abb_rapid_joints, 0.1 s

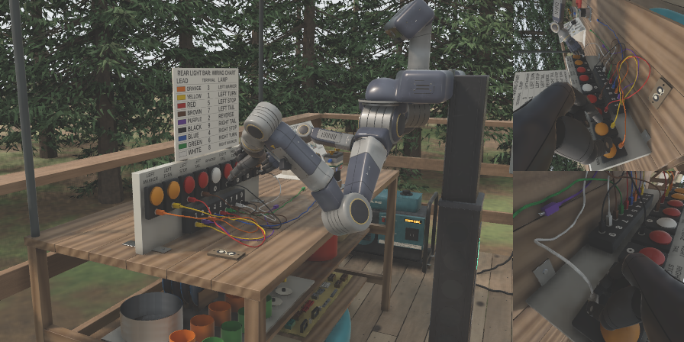R joints 46 56 -57 63 76 -57 -119, 685 -293 136, 79 -15 -59, -1 97 -26, 0, tips 17 37 124, 16 58 125, 6 45 63, -10 43 56, -22 42 51. L joints 83 53 -30 91 95 -110 -108, 401 440 286, 71 0 -71, 1 100 0, 13, tips 15 -27 124, 15 -67 126, 6 -44 74, -10 -41 66, -21 -39 59. Torso joints 646. Base. Camera -224 1534 556, 45 -87 -20, -89 -46 0
T_ROB_R: MoveAbsJ [46.4,56.3,-57.1,63.1,75.7,-56.8,-119.2], vmax, fine, tool0;
T_ROB_R: g_MoveTo 0.0;
T_ROB_R: Set_thumb [16.5,36.7,123.7];
T_ROB_R: Set_index [15.8,58.3,124.7];
T_ROB_R: Set_middle [6.3,44.8,62.8];
T_ROB_R: Set_ring [-10.2,43.1,55.8];
T_ROB_R: Set_little [-22.0,42.0,51.1];
T_ROB_L: MoveAbsJ [82.8,52.8,-29.8,91.3,95.3,-110.5,-108.2], vmax, fine, tool0;
T_ROB_L: g_MoveTo 12.9;
T_ROB_L: Set_thumb [15.3,-27.4,124.5];
T_ROB_L: Set_index [14.9,-66.9,125.8];
T_ROB_L: Set_middle [6.2,-43.6,74.2];
T_ROB_L: Set_ring [-9.7,-40.7,65.6];
T_ROB_L: Set_little [-21.5,-38.8,59.4];
Set_torso [646.4];
Set_base [0.0,0.0,0.0];

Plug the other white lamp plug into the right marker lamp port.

T_ROB_R: MoveAbsJ [46.2,56.3,-57.0,62.6,76.0,-56.7,-119.7], vmax, fine, tool0;
T_ROB_R: Set_thumb [19.1,61.6,112.7];
T_ROB_R: Set_index [20.7,34.0,113.4];
T_ROB_R: Set_middle [6.2,44.9,63.4];
T_ROB_R: Set_ring [-10.3,43.3,55.4];
T_ROB_R: Set_little [-21.5,41.8,51.4];
T_ROB_L: g_MoveTo 12.8;
T_ROB_L: Set_thumb [14.9,-27.0,124.0];
T_ROB_L: Set_index [14.6,-66.8,125.8];
T_ROB_L: Set_middle [6.1,-43.7,74.2];
T_ROB_L: Set_ring [-9.7,-40.6,65.0];
T_ROB_L: Set_little [-20.8,-38.2,58.5];
Set_base [0.1,0.0,0.0];
